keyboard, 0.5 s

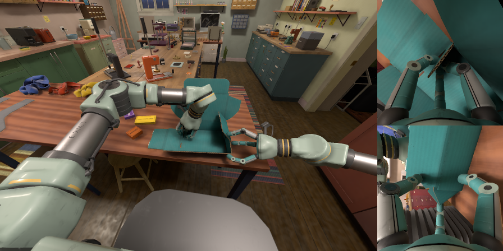R 174 400 320, -85 37 38, 27 92 -29, 80, tips 0 -48 147, 41 24 147, -41 24 147. L -20 448 425, -29 94 15, 32 -5 95, 0, tips 0 3 145, 12 -3 147, -5 -4 145. Base. Camera 465, 0 68 73, 100 0 0

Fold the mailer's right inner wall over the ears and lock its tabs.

R> d2 r8 w31 i5 q2 l2 thumb 0 0 -1 middle 0 -1 -1 L> z32
